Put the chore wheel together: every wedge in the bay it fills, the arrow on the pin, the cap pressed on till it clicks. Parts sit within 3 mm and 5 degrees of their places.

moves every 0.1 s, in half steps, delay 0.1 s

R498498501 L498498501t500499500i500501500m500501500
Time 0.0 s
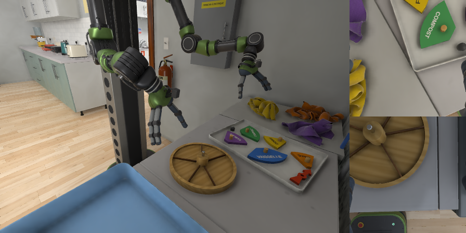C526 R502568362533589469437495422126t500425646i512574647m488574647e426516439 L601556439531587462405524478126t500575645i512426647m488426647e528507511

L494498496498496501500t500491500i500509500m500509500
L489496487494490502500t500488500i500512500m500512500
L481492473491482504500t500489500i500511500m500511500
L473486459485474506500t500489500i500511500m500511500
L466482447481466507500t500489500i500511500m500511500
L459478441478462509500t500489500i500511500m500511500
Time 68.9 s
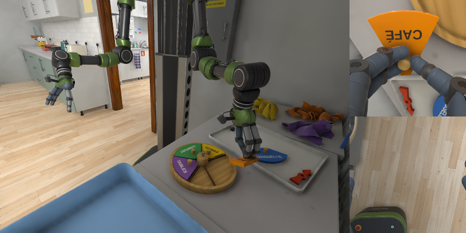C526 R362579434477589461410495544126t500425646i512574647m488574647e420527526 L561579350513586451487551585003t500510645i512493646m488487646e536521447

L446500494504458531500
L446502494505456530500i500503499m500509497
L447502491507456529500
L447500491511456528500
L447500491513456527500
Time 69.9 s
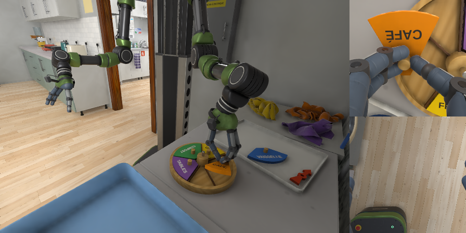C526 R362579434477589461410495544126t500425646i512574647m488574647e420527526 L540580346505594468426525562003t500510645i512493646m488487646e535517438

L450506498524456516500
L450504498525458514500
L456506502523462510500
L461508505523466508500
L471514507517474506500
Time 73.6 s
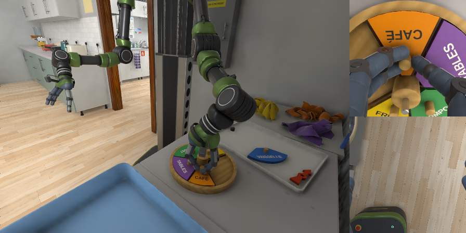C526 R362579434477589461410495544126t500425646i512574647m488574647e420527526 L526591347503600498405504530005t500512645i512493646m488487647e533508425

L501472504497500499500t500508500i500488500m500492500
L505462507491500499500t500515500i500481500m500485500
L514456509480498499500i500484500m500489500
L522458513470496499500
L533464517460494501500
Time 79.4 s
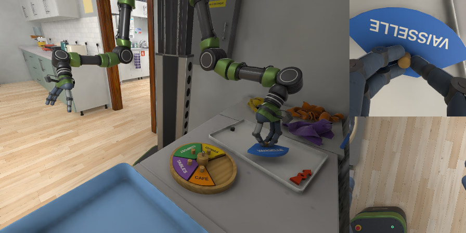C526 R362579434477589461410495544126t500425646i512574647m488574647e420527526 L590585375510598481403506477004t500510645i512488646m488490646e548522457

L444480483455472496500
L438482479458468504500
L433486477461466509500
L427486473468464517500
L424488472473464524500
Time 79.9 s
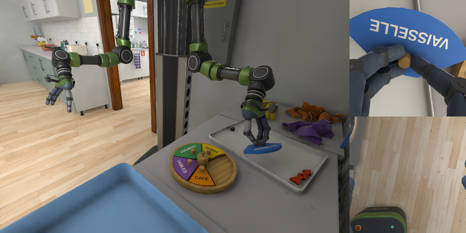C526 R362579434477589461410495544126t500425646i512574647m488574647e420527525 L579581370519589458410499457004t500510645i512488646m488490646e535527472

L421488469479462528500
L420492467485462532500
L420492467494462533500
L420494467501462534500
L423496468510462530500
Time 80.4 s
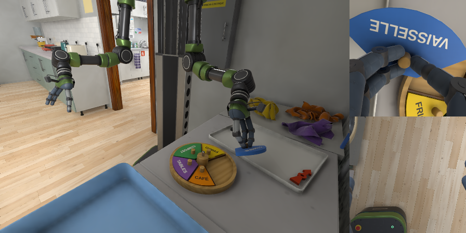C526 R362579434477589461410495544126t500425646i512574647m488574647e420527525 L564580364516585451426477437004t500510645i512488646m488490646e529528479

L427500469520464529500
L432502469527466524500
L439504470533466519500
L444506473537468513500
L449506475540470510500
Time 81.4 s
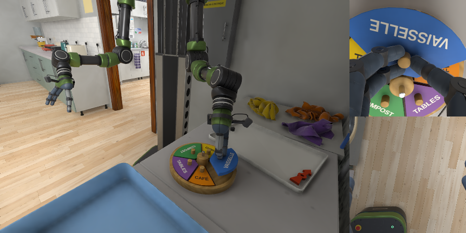C526 R362579434477589461410495544126t500425646i512574647m488574647e420527526 L542583353510599491464495407004t500510645i512488646m488490646e531526460

L496512501
L499506503
hold
hold
Li500507497
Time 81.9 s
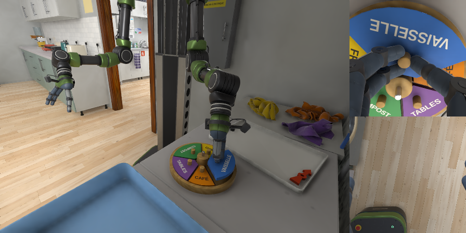C526 R362579434477589461410495544126t500425646i512574647m488574647e420527526 L540586353510599496466500406004t500510645i512488646m488490646e530525458

L501498502
hold
hold
L501498502
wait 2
L500510500500494494500
L500518500499490487500
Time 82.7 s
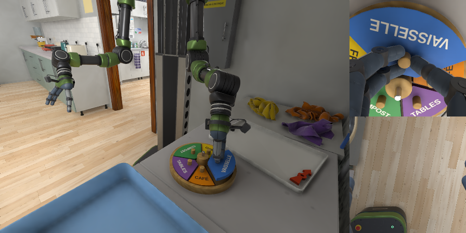C526 R362579434477589461410495544126t500425646i512574647m488574647e420527526 L541586353510599496466500406004t500510645i512488646m488491646e530525457

L498522501499490487500
L498518501
L497510503499496496500
L496506506
L496502506
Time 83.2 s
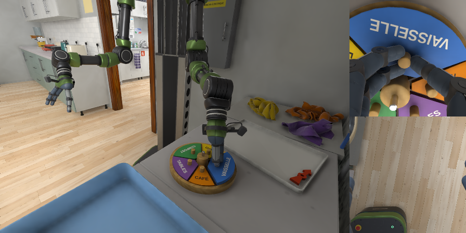C526 R362579434477589461410495544126t500425646i512574647m488574647e420527526 L540590353516599497471502404004t500510645i512488646m488491646e530525457

L497502503500500500500
L501504502502500506500
L504506500506500510500
L506506500508500514500
L506504498508500514500
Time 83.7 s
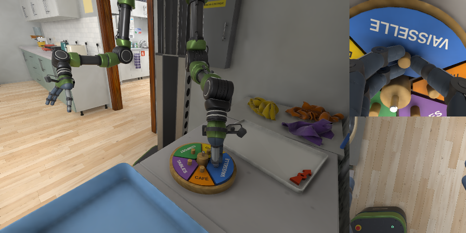C526 R362579434477589461410495544126t500425646i512574647m488574647e420527526 L540591353513599498471502404004t500510645i512488646m488491646e530525457

L504502500504500511500
hold
hold
hold
hold
Lt500497499i500504499m500502500
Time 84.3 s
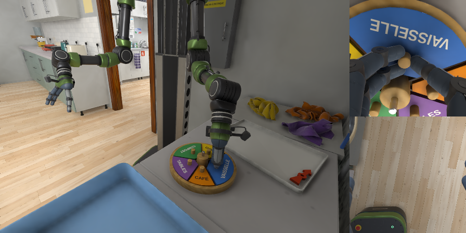C526 R362579434477589461410495544126t500425646i512574647m488574647e420527526 L541591353507600501471503404005t500511645i512488646m488490646e531524454

Lt500501500i500501500m500501500
L501496502t500502500i500498500m500499500
L501494502t500503500i500497500m500497500
L501482502t500503500i500496500m500496500
L501470502498500501500t500508500i500492500m500490500
L508460503489500500500t500515500i500486500m500483500
L517456506476500499500i500489500m500486500
L531460507464498497500
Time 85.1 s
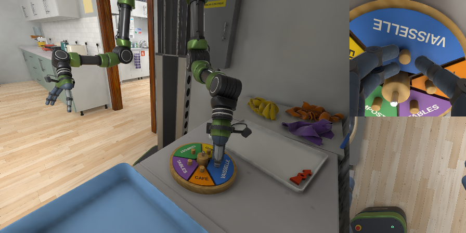C526 R362579434477589461410495544126t500425646i512574647m488574647e420527526 L541588353507600500471502404023t500520645i512479646m488481646e531524455

L540466510454498497500
L549472509449498496500
L553476509447498495500
L563476507448496493500
L576476507448494493500
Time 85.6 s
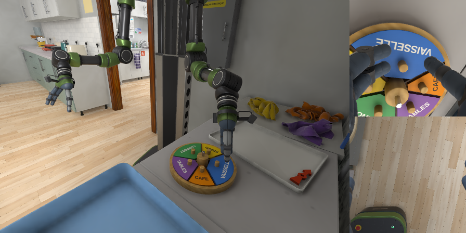C526 R362579434477589461410495544126t500425646i512574647m488574647e420527526 L547582353509596475472478407039t500528645i512472646m488472646e530527470

L597476507451490491500
L619474507458484491500
L637478504468478491500
L646482500483474494500
L647492497496470501500
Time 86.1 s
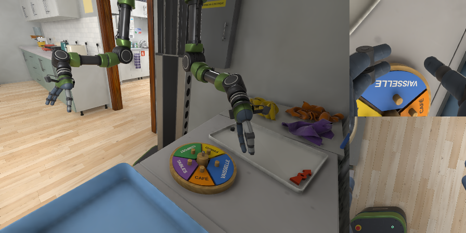C526 R362579434477589461410495544126t500425646i512574647m488574647e420527526 L567577354517582445476449417039t500528645i512472646m488472646e529528478

L643502493510466509500
L627516490517462517500
L610524489523462521500
L592532487524460523500
L581536487527462524500
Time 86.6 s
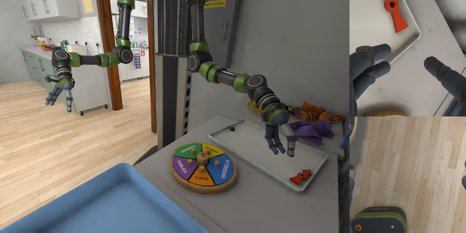C526 R362579434477589461410495544126t500425646i512574647m488574647e420527525 L592577352524584451495451413039t500528645i512472646m488472646e537527467

L570538487523464521500
L559538487521466520500
L547536488515472516500
L535530490509478512500
L522520496505486507500
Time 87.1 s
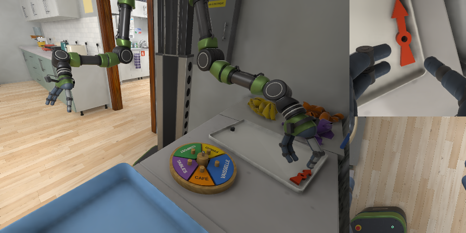C526 R362579434477589461410495544126t500425646i512574647m488574647e420527526 L607585350520594471523466409039t500528645i512472646m488472646e547521453

hold
L505502502500496500500
hold
hold
hold
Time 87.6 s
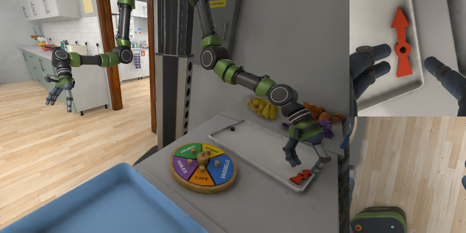C526 R362579434477589461410495544126t500425646i512574647m488574647e420527526 L611589349518595475532470410039t500528645i512472646m488472646e549519449

L498504507512500508500t500497500i500504500m500504500
L497510514524500518500t500496500i500505500
L498518518536500525500m500504500
L498524518538500526500t500496500i500504500m500504500
L499526513532500522500t500498500i500502500m500502500
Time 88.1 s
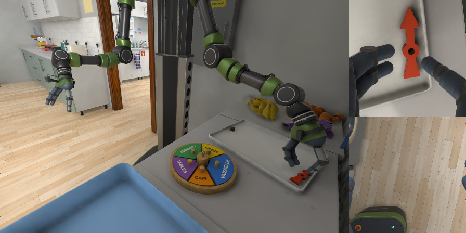C526 R362579434477589461410495544126t500425646i512574647m488574647e420527526 L610591351509599487534484407032t500525645i512477646m488476646e552517445

L500524511524500516500m500502500
L498520507t500499500i500502500
L498516505i500501500
L496510506t500498500i500502500m500502500
L494508511t500495499i500504499m500504499
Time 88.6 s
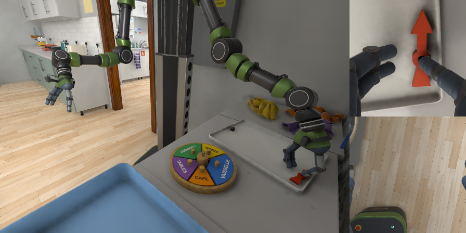C526 R362579434477589461410495544126t500425646i512574647m488574647e420527526 L611595352501600499535499406027t500522645i512479646m488478646e558510437

L488508518t500493498i500506498m500506498
L482508526t500501501i500498500m500499500
L479506530t500504502i500496501m500497501
L478504530t500506503
L482502524503500501500t500504502
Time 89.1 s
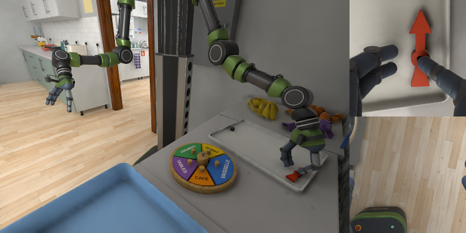C526 R362579434477589461410495544126t500425646i512574647m488574647e420527526 L609595355501600499535499406025t500522645i512480646m488480646e556513440

L487496516
L494492507
L500486496
L507484480t500499500
L513486467
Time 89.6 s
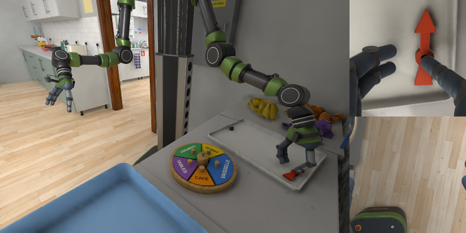C526 R362579434477589461410495544126t500425646i512574647m488574647e420527526 L607594357500600500535500406029t500525646i512479646m488479646e554515443

L510492472t500498499
L508494482
hold
hold
hold
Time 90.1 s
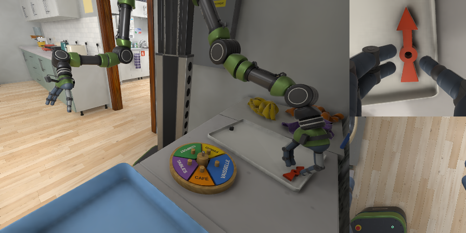C526 R362579434477589461410495544126t500425646i512574647m488574647e420527526 L609593352500600500535500406027t500523645i512479646m488479646e557511438

L499502503497500497500
L498506501493502494500
L498512501493502492500
L500514500490502491500
L500516500493500492500
L498516501493500494500
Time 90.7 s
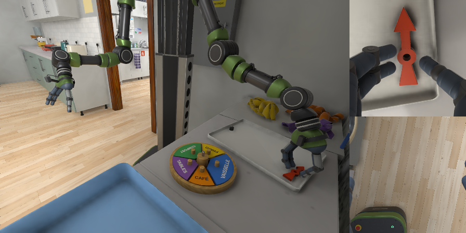C526 R362579434477589461410495544126t500425646i512574647m488574647e420527526 L609595352504600496534495406027t500523645i512479646m488479646e556513439

L498514501
L499510503
hold
hold
hold
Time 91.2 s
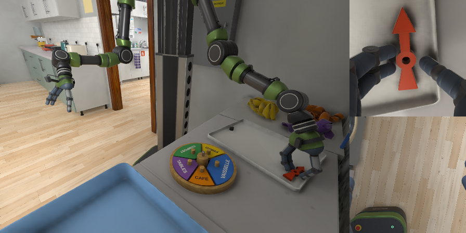C526 R362579435477589461410495544126t500425646i512574647m488574647e420527526 L609597351506600494534492406027t500523645i512479646m488479646e555513439

Lt500496500i500504500m500502501
Lm500509501
Lt500496500i500505500
Lt500496500i500505500m500504500
Lt500498500i500505500
Lt500499500i500501500m500501500
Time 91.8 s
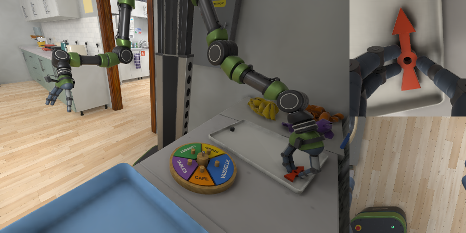C526 R362579434477589461410495544126t500425646i512574647m488574647e420527526 L609597351506600494534492406017t500518646i512484647m488485646e555513439

Lt500496498i500502499m500504499
Lt500493497i500504498m500506498
Lt500492497i500505498m500507498
hold
Li500505498m500506499
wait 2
L499488503
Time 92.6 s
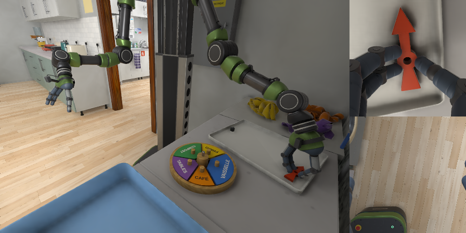C526 R362579434477589461410495544126t500425646i512574647m488574647e420527526 L609597351506600494534492406015t500517645i512485646m488487646e555513439

L497474503499502498500
L487458505491506495500
L471452509480510488500t500496499i500503499m500503499
L454448514470516484500t500497499i500503500m500503499
L440448517462520481500t500496499
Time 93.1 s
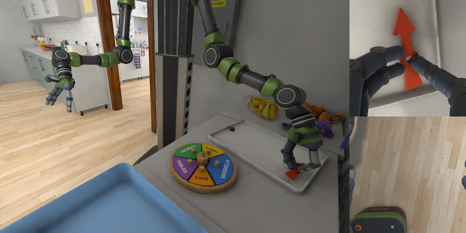C526 R363579434477589462410495544126t500425646i512574647m488574647e420527526 L607592352509599489531486406008t500513644i512487645m488490645e552516444

L428448518461524479500
L419448519461526479500i500503499
L405448520466530479500
L392448521468534480500
L375452522474536484500
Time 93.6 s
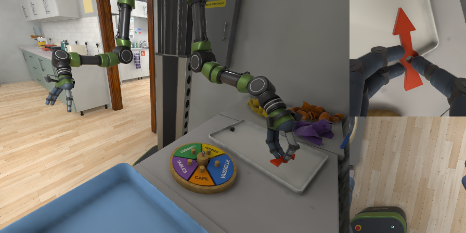C526 R362579434477589461410495544126t500425646i512574647m488574647e420527526 L592582354519591463511461409008t500513644i512488645m488490645e539526463

L366458521480534488500
L357466520489532494500
L356476516497532497500
L353484515507530502500
L357490514517530504500
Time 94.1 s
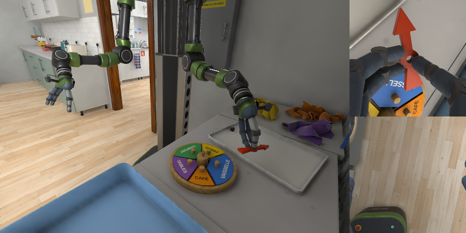C526 R362579434477589461410495544126t500425646i512574647m488574647e420527526 L565575357515585450488452413008t500513644i512488645m488490645e529528479

L365494513528528506500
L379498509537524507500
L395502507543520506500
L412506505545518506500
L429508505545514504500
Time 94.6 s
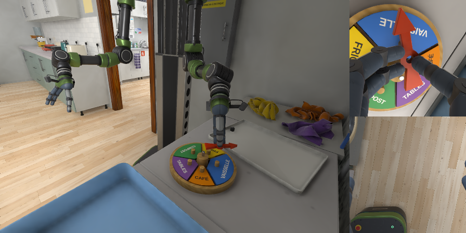C526 R362579434477589461410495544126t500425646i512574647m488574647e420527525 L540575359505594468474470408008t500513644i512488645m488490645e528528479

L446512504540512503500
L462518502531508503500
L475524503520506503500
L486520503
L494514502
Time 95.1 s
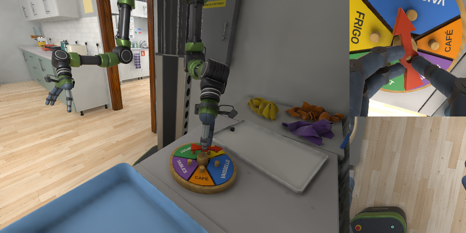C526 R362579434477589461410495544126t500425646i512574647m488574647e420527526 L530578359501599490468491406008t500513644i512488645m488490645e528527468

hold
L501502502
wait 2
L501492502504500500500
L501488502507500502500
L502484506503500501500
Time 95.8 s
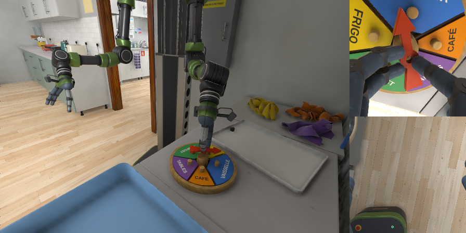C526 R362579434477589461410495544126t500425646i512574647m488574647e420527526 L530580359501600491467492406008t500513644i512488645m488490645e528527467

L504488509496500501500
L502492510484500502500
L502498510475500501500
L501500508471500503500
L501502508471500503500
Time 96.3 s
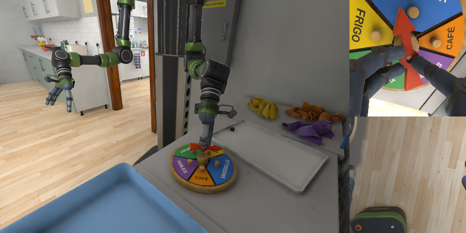C526 R362579434477589461410495544126t500425646i512574647m488574647e420527526 L530578360500599489467489406008t500513644i512488645m488490645e528528470

L500502506475498501500
L500504504481498501500
L501506504
L501506502494500500500
L501504502
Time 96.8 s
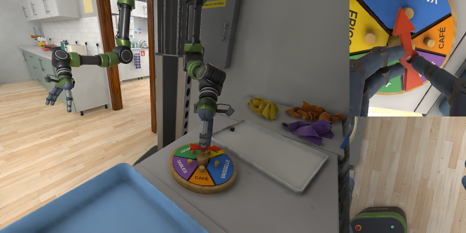C526 R362579434477589461410495544126t500425646i512574647m488574647e420527526 L530578361499596471468473409008t500513644i512488645m488490645e528528479

hold
hold
hold
L501502504497500499500
L501506504494500500500
L500510504
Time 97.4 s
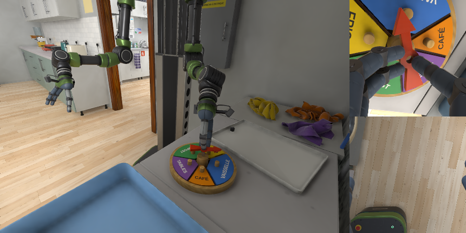C526 R362579434477589461410495544126t500425646i512574647m488574647e420527526 L530579361499595470468471410008t500513644i512488645m488490645e528528479

L501510502
L501510502
L500510500
L501514502
L501516502
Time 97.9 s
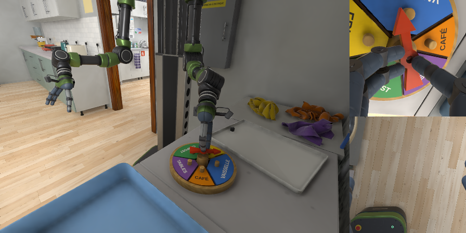C526 R362579434477589461410495544126t500425646i512574647m488574647e420527526 L530582361499595468468469410008t500513644i512488645m488490645e528528480

L501518502
L501518502
hold
Lt500495498i500504499m500504499
hold
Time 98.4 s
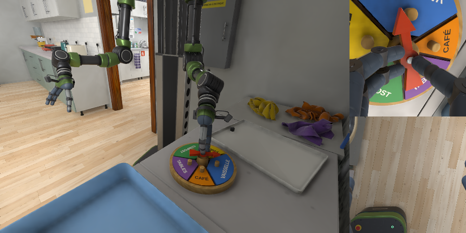C526 R362579434477589461410495544126t500425646i512574647m488574647e420527526 L530584361499595468468469410008t500513644i512488645m488490645e528528480

hold
L501502502t500497499i500502499m500502499
L501500502t500500501i500500499m500500499
L501498502t500502500i500498500m500498500
L501496502t500503500i500497500m500497500
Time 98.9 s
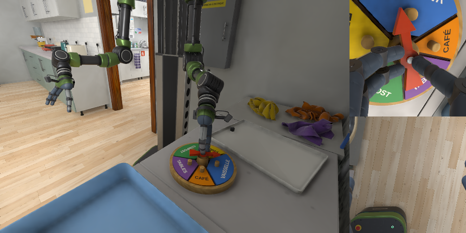C526 R362579434477589461410495544126t500425646i512574647m488574647e420527525 L530584361499595468468469410008t500514644i512487645m488490645e528528480

L501490502t500504500i500496500m500496500
L501478504t500509501i500491501m500489501
L510466513492502497500t500512501i500488501m500486501
L520460524482506492500t500510501m500488501
L534468542473510487500i500493501
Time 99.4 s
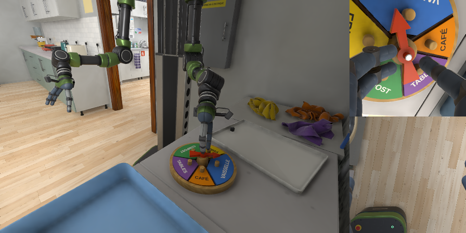C526 R362579434477589461410495544126t500425646i512574647m488574647e420527526 L530581361499594466467468411030t500524645i512477646m488478646e527528481

L546478557466512484500t500503500m500496500
L558492571463516478500t500502500
L569500582466516475500
L579506591473518470500
L585510600480518465500
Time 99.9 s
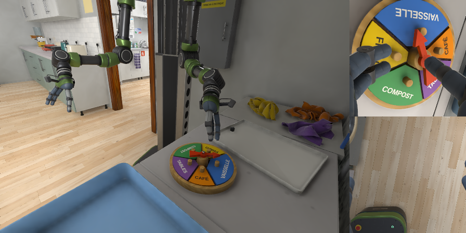C526 R362579435477589461410495544126t500425646i512574647m488574647e420527526 L540578373506584447454455423040t500529645i512473647m488472646e524527497

L584512604490518463500
L582512609498518462500
L579514613509518464500
L577514614519518467500
L576516610530516473500
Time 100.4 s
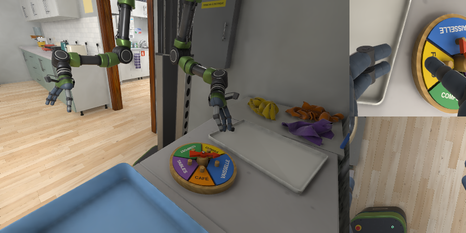C526 R362579434477589461410495544126t500425646i512574647m488574647e420527525 L557580394519579442436466432040t500529645i512473647m488472646e512524508

L572518605537516479500
L569520598542514486500
L564520591544514491500
L560520580544512498500
L551520568539512502500
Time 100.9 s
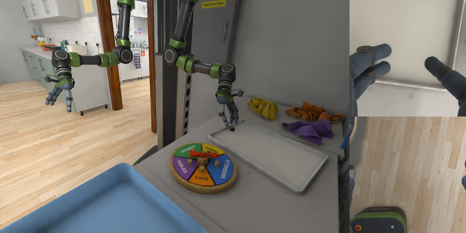C526 R362579434477589461410495544126t500425646i512574647m488574647e420527525 L569584414523588459425490434040t500529645i512473647m488472646e504523503

L543518554531510503500
L531518541525506503500
L521512526516504502500
L510508515
hold
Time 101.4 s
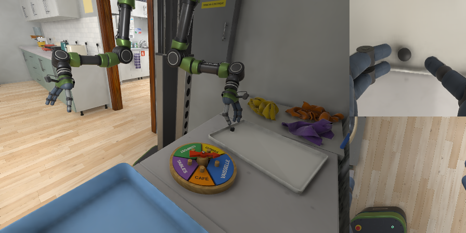C526 R362579434477589461410495544126t500425646i512574647m488574647e420527525 L576588423520595475422500438040t500529645i512473647m488472646e508525496

L503500503502500499500
hold
hold
L501500502
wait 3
L501500502
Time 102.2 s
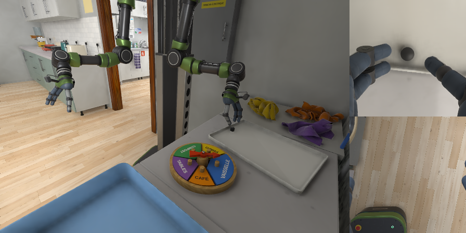C526 R362579434477589461410495544126t500425646i512574647m488574647e420527525 L576588424520595476422501438040t500529645i512473647m488472646e508526496

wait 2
L503510497513500510500t500496500i500505500m500505500
L504518494523500519500
L506526489533500528500t500496500i500505500
L508532488535500529500t500496500i500505500m500505500
L507534491531500524500t500496500i500504500m500505500
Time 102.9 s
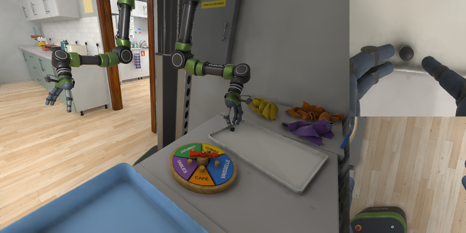C526 R362579435477589461410495544126t500425646i512574647m488574647e420527525 L577591423511599487422500438031t500525645i512477647m488477646e514527492

L505532496523500519500t500496500
L502526499513500512500t500499500i500502500m500501500
L501518502t500495499i500505499m500503499
Lt500499500i500501500m500501500
Lt500497499i500503499m500503499
